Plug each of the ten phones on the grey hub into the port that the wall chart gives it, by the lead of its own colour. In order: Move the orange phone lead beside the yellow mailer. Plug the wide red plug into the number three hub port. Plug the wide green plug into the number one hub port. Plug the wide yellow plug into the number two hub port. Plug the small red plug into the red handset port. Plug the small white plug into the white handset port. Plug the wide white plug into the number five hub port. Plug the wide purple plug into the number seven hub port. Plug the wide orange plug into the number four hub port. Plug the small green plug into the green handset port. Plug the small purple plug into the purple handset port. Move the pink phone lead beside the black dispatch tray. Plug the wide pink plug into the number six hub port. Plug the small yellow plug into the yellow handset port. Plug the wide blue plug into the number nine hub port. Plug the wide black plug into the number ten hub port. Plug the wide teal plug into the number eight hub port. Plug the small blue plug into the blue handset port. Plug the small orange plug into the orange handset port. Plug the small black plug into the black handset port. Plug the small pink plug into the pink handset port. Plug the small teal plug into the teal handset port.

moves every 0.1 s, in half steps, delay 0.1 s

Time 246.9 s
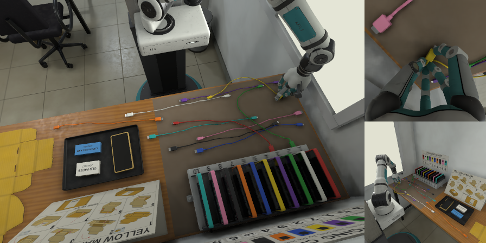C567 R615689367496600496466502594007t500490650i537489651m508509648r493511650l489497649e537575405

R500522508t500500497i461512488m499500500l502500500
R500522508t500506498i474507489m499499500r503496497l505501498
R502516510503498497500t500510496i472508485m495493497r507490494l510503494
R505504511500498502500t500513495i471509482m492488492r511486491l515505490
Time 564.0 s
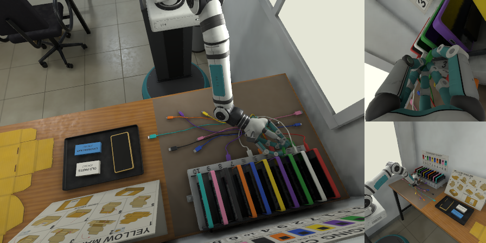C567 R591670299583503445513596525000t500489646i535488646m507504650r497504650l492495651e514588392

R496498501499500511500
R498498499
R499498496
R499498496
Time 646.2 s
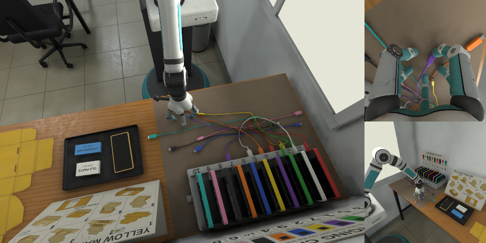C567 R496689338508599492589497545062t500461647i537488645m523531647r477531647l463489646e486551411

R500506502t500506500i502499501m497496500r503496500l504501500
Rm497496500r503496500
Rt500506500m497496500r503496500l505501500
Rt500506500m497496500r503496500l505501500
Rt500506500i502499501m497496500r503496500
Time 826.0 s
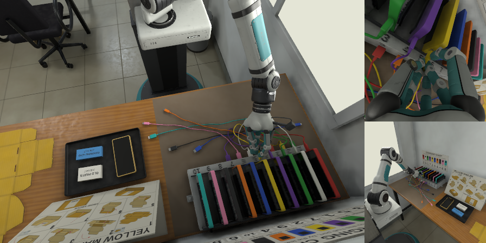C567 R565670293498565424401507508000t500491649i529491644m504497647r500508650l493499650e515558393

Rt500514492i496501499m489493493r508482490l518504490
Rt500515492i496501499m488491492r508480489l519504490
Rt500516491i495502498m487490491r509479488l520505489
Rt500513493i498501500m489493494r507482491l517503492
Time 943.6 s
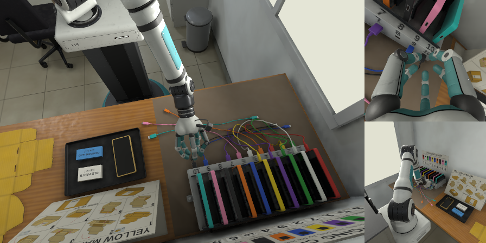C567 R507674291516561423403524499037t500474647i525492647m516522646r484522647l475492647e455548372

R485482522508520498500t500493500i506498500m504505500r496505500l494498500
R475476533516530496500t500490500i509497500m506508500r494508500l491497500
R463476540523540494500t500489500i511497500m507509500r494509500l489496500
R454480540531546490500t500489500i512496500m507510500r493510500l488496500
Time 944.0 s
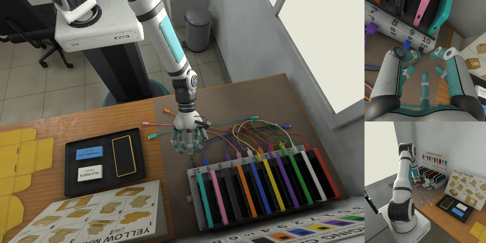C567 R502670298502570428406526522055t500464647i533489647m521528646r479528647l467489647e453542377

R447490538534548489500t500491500i510497500m506508500r494508500l490497500
R440498533538550487500i506498500
R440502531541554482500
R438504526542556477500
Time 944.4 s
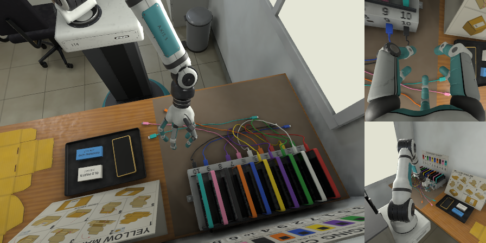C567 R489670306488587452425524562073t500456647i542486647m526536646r474536647l458486647e447536377

R435506522541558473500
R433510519540560472500
R434512516539560468500
R438514515535558467500
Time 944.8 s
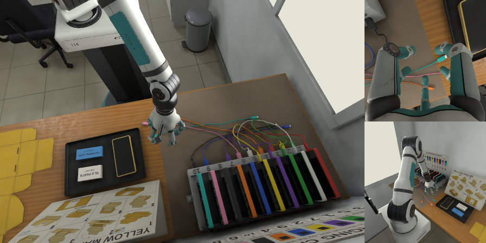C567 R476673311494599484464513592074t500455647i542486647m527536646r473536647l457486647e437533372

R441516512532554470500
R450520508525546477500
R462526505519536485500
R476524504513520493500
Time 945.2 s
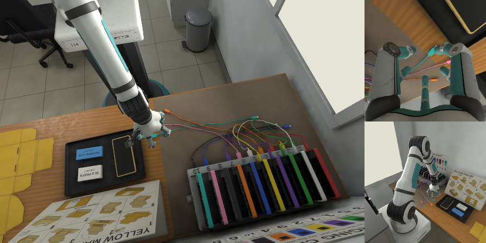C567 R467677313509600501496500600074t500455647i542486647m527536646r473536647l457486647e430533367

R486518503
hold
hold
R498498500
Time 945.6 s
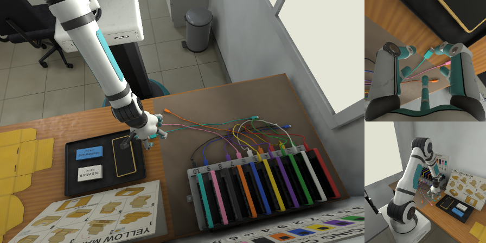C567 R465680313511599504501496600074t500455647i542486647m527536646r473536647l457486647e429535364

hold
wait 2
R509510510498496499500
R518524516498492499500
R520524516500492498500
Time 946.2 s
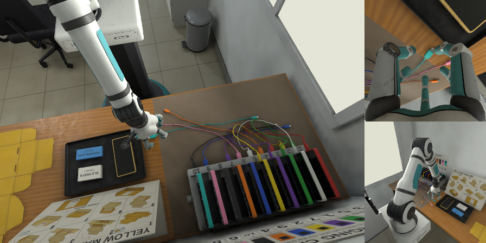C567 R466681314511599504500496600074t500455647i542486647m527536646r473536647l457486647e429536364

R515518511500494498500
R506518507
R499522504
R498520500
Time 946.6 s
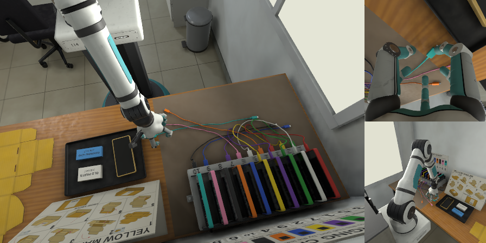C567 R470687316512599504496497600074t500455647i542486647m527536646r473536647l457486647e433540361

R498516500
hold
R499510504
Ri502498502
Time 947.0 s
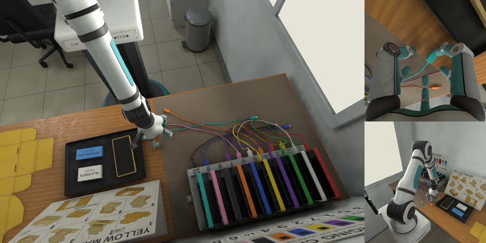C567 R469689316511599503496497600074t500455647i541488645m527536646r473536647l457486647e434541361

Ri502498503
Rt500503500m499499500r501499500l502500500
R499510504501500498500t500506500i498500502m497496500r503496500l505501500
R499510504500498500500
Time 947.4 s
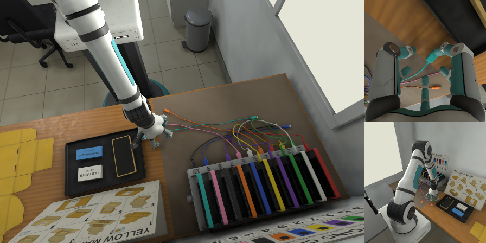C567 R469689316510599503496498600073t500456647i541488645m527536646r473536647l457486647e434541361

R501512504500498502500t500506500i497500502m497496500r503496500l505502500
R501512506500498502500t500506500m497496500r503496500l505502500
R501512506500498500500t500506500m497496500r503496500l505502500
R501512506500498500500t500506500m497496500r503496500l505502500
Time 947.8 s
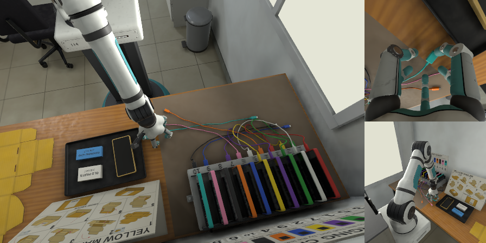C567 R469689316506600501494499600059t500465647i541488645m523531646r477531647l464488647e435541362

R501512506500500502500t500506500m497496500r503496500l505502500
R501512506500500502500t500506500m497496500r503496500l505502500
R499512504500498500500t500506500i497500501m497496500r503496500l505501500
R499512504500498500500t500506500m497496500r503496500l505501500
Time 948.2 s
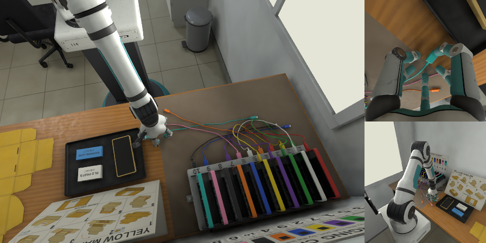C567 R470689316502600500494500600047t500472647i541488645m520526646r480526647l470490647e437541362

R501512506502498500500t500506500m497496500r503496500l505501500
R501512506502498500500t500506500m497496500r503496500l505502500
R499512504500498502500t500506500m497496500r503496500l505502500
R499512504t500506500m497496500r503496500l505502500
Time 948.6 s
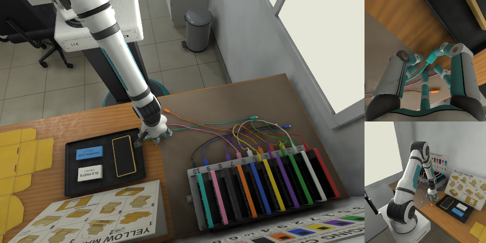C567 R470690316499600499493501600036t500478647i541488645m517523647r483523647l474491647e438542362

R499512504501500498500t500506500i502498502m497496500r503496500l505502500
R499510504501500498500t500506500m497496500r503496500l505502500
Rt500506500m497496500r504496500l505502500
Rt500506500m497496500r504496500l505502500
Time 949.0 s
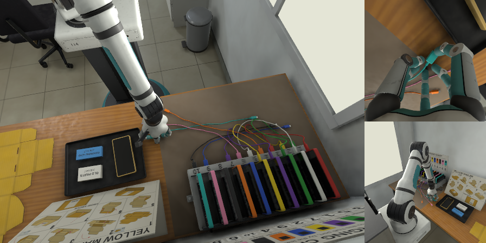C567 R470690316497600498492502600024t500485647i541487645m514518647r486518647l480494647e439542363

Rt500506500i502498502m497496500r504495500l506502500
Rt500506500m497496500r503495500l506502500
Rt500506499m497496499r503495499l506502499
Rt500501499m496496500r504495500l506502500
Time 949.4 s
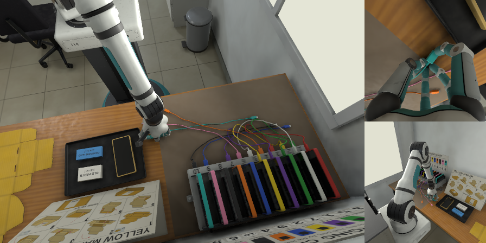C567 R470690316497600498492502600011t500492648i542487645m510513647r491513647l486496647e439542363

Rm497496500r504495500l507502499
Rm497496500r503495500l507501499
Ri501499501m496495500r504493501l509502501
Rm496495499r505492500l510502500
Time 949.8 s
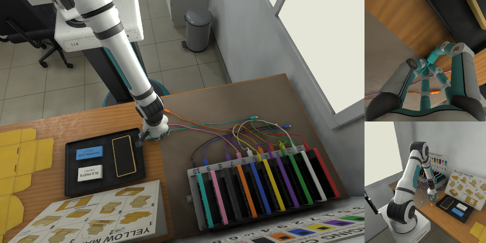C567 R470690316497600498492502600005t500492647i544487646m508510647r494509648l489497648e439542363

Rm494494501r506491498l510503498
Rm493493500r505492497l506501498
Rm492493499r503494498l505501498
Rm492493497r502496498
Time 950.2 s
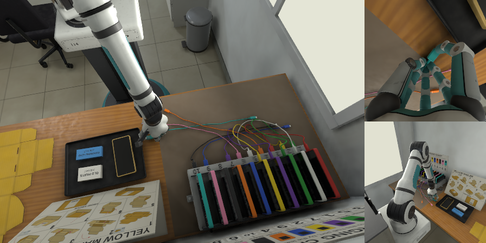C567 R470689317499600499492501600003t500490648i545485647m507506651r496507651l492497651e438542363

Rt500507497i495502499m492494495r505491495l510504495
R495512503t500510494i490503498m490491492r508487492l515505492
Rt500511494i489504498m489490492r509486491l516506491
R495510503t500511494i488504498m488489492r510485491l518506491
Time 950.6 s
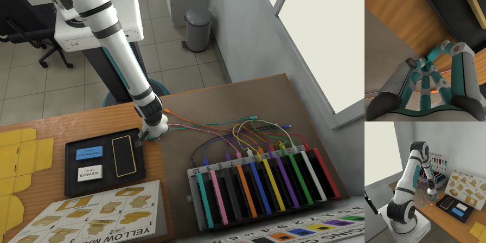C567 R470689317499600498492501600000t500491648i544485646m506503650r496507651l492497651e438542363

R495508503t500511494i488504498m487489491r510484490l519506490
R495498505499500506500i488504498r511484490
R497486505497500511500t500512493m487489491l520507489
R501476504493500514500t500510494i491504498m488491492r509486491l518506490
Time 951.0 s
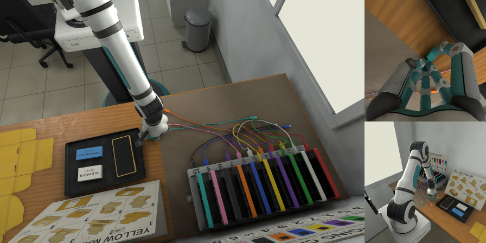C567 R470689317495600498492502600000t500491648i542486646m506501649r497506650l492497651e439541364

R500470502494500516500t500509495i493503498m490493494r508487493l516506492
R499470502494500516500
R499472502493500514500
R500482502496500509500
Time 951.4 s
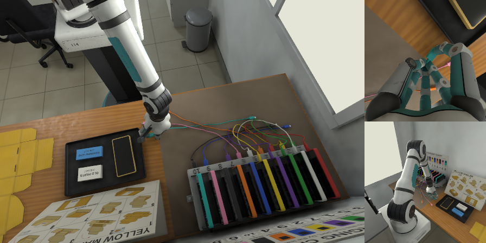C567 R470683317484598493492506599000t500491648i542486646m507501649r497506650l492497651e441539368

hold
R498498500
hold
hold
